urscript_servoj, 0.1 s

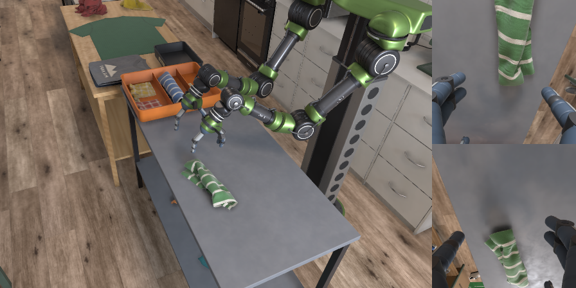R joints -13 33 89 -7 -78 -164, 701 -77 147, 7 8 -99, -100 4 -7, 112, tips 0 -65 146, 12 64 147, -12 64 147. L joints -14 32 91 -9 -80 -161, 691 73 146, 7 -9 -99, 100 8 6, 105, tips 0 62 146, 12 -60 147, -12 -60 147. Torso joints 608. Base. Camera 1160 1032 1083, -35 -67 -65, -90 43 5
servoj([-0.2337, 0.5758, 1.5562, -0.1274, -1.3699, -2.8591]) # right
rq_move(29) # right
set_thumb([0.000, -0.065, 0.146]) # right
set_index([0.012, 0.064, 0.147]) # right
set_middle([-0.012, 0.064, 0.147]) # right
servoj([-0.2525, 0.5582, 1.5871, -0.1598, -1.3911, -2.8158]) # left
rq_move(42) # left
set_thumb([0.000, 0.062, 0.146]) # left
set_index([0.012, -0.060, 0.147]) # left
set_middle([-0.012, -0.060, 0.147]) # left
set_torso([0.608])
set_base([0.000, 0.000, 0.0000])

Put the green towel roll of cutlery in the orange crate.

servoj([-0.2327, 0.5756, 1.5565, -0.1263, -1.3698, -2.8595]) # right
rq_move(28) # right
servoj([-0.2535, 0.5585, 1.5865, -0.1608, -1.3911, -2.8154]) # left
rq_move(41) # left
set_index([0.012, -0.061, 0.147]) # left
set_middle([-0.012, -0.061, 0.147]) # left
set_base([0.000, 0.049, -0.0017])
